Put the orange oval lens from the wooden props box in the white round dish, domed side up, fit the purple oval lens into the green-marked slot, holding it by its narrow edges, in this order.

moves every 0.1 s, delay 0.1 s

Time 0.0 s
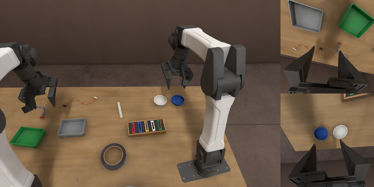C548 R541634379500600497402499478075 L397633350501600500402501479075

hold
R499500497499503501500
R498501492497508502500
R495502487495514504500
R493503484494519505497
R492502482494522505500
R491501481494523505500
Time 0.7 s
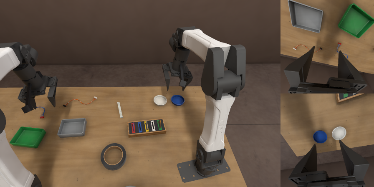C548 R540635376496600493401495491072 L397633350501600500402501479075

R490501481494523505500
R490502481494523506497
R491503481494523506500
R491503481494523506500
R490503482493523505500
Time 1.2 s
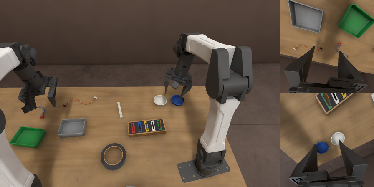C548 R536637368485598486404489525069 L397633350501600500402501479075

R490502482493523505500
R490502482493523506500
R490502481494523506497
R490502482494523506500
R490502481493523505497
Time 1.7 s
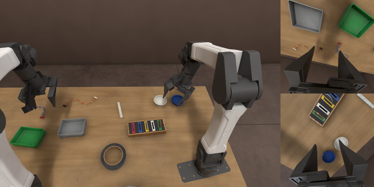C548 R532639361473595482418487556067 L397633350501600500402501479075

R490503481493524505500
R489503481493524506500
R489503482493523506500
R490503482493523506500
R490503482493523506500
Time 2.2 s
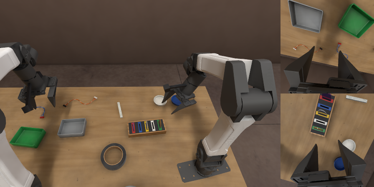C548 R527640353461591484442490581064 L397633350501600500402501479075

R490503481493523506496
R489503481493523506500
R488503480493522506500
R489503482493519505500
R492502486494515504500
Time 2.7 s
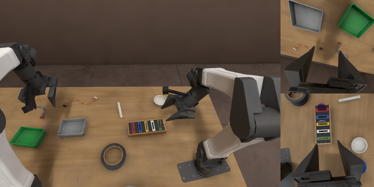C548 R522642345450586489472496596060 L397633350501600500402501479075

R494502490496510503500
hold
R497500496
hold
R498499498500500501496
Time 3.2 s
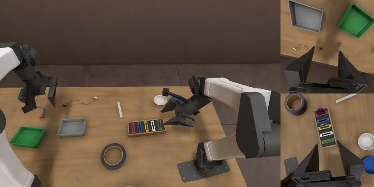C548 R521643342446584493487500599060 L397633350501600500402501479075

R496506497499497500500
R494516495497494498500
R494524495497493497500
R497526496497495497495
R499524497
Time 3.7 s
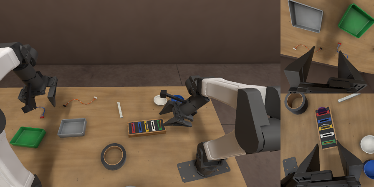C548 R519647341448584488482502598056 L397633350501600500402501479075

R500522497
R500519497
R501516497
R501512497
hold
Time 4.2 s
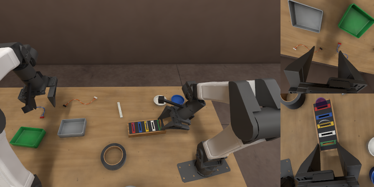C548 R519654341448585487481503598051 L397633350501600500402501479075

hold
R501505498500499499497
R500503501501499499500
R499501505501499499497
hold
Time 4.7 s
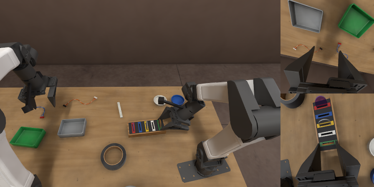C548 R519655341448585487480503598048 L397633350501600500402501479075

R499501505501499499497
hold
R500501504502499499497
hold
R500501503502500499497
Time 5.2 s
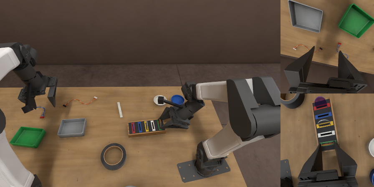C548 R519655341448585487480503598039 L397633350501600500402501479075

hold
R500501503501499499497
hold
hold
R500500503
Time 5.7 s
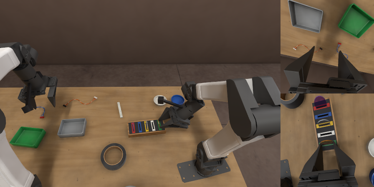C548 R519655342448585487480503598035 L397633350501600500402501479075

R502493503502500499500
R503486504
R502481504504498499500
R501481504506495498500
R501487508509491497500
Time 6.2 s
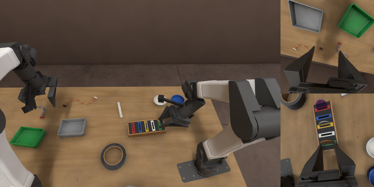C548 R519652342449585487480503598035 L397633350501600500402501479075

R501495513511487495500
R501498515514483495500
R501500516514482494500
R501500516515482494500
R501500518515482494500
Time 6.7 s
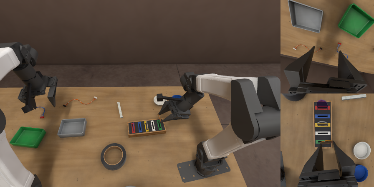C548 R520649346455589492462489592035 L397633350501600500402501479075

R501499518516482494500
R501499519516482494500
R500499518516482494500
R500500518516482494500
R500500518516482494500
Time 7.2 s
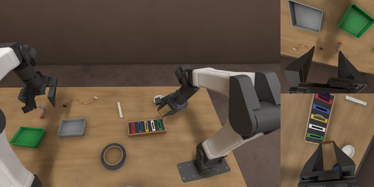C548 R520649352464593501439475575035 L397633350501600500402501479075

R501499519516482495500
R500499519516482495500
R500500519516482494500
R500500518516482494500
R500501519516482494500
